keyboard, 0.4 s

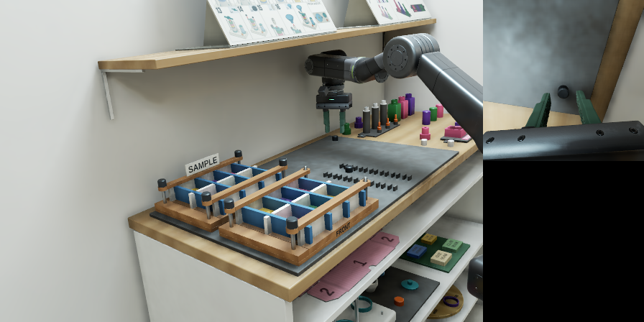R 285 365 1425, 0 100 -1, -88 0 48, 40. Base. Camera 414, -3 30 95, 100 9 0

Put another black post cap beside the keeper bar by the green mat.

> f23
